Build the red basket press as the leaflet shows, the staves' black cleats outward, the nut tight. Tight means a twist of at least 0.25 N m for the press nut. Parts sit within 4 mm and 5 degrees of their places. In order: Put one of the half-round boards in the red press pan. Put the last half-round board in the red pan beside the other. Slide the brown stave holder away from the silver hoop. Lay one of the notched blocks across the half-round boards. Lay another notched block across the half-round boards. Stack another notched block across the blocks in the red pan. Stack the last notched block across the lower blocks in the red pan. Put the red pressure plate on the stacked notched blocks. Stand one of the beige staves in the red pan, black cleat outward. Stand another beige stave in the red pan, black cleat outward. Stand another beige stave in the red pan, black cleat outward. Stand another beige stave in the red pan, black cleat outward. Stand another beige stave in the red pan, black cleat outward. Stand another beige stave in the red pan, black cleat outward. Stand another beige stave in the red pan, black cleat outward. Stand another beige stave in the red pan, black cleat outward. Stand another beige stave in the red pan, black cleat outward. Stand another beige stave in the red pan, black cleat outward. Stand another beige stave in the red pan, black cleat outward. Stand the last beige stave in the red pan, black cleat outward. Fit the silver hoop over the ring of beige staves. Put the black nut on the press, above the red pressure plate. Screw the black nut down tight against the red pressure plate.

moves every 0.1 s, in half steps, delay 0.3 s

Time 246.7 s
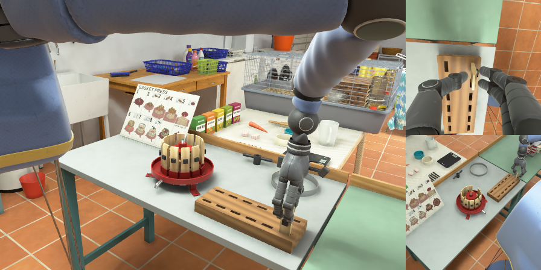C520 R564625442497600495443495418022t500477676i515522678m485522678e550488352

hold
Rt500504500i500495500
Rt500504500i500495500m500496500
Rt500504500i500495500m500496500
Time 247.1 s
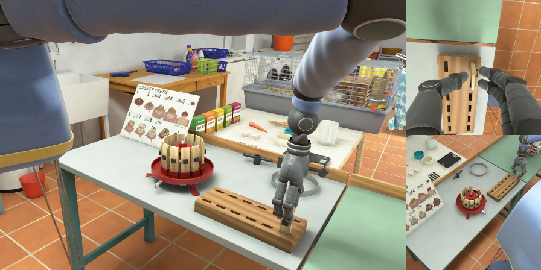C520 R564625442497600495443495418019t500479676i515520678m485520678e550488352

Rt500504500i500495500
Rt500504500i500495500m500496500
Rt500499500i500500499m500496500
Rt500499500i500500499m500499500
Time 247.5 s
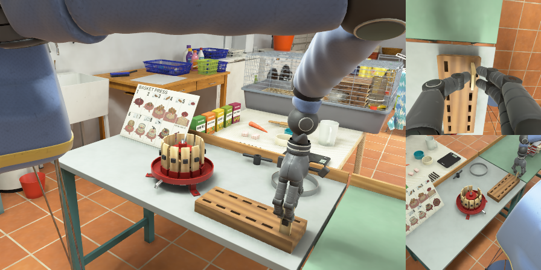C520 R564625442497600495443495418009t500483676i515514678m485516678e550488352

Rt500511495i500491496m500494497
Rt500522490i500483493m500487494
Rt500529485i500477490m500481491
Rm500481491
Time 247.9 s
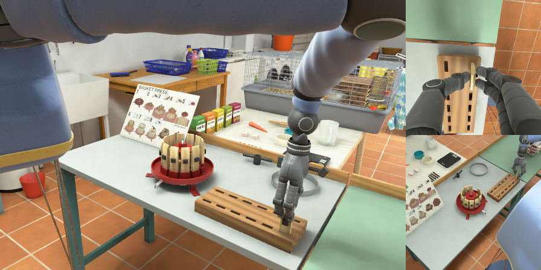C520 R564625442497600495443495418009t500483677i515514678m485514678e550488352

R496492502t500526486
R496476502m500480491
R498452502
R495428506500498500500
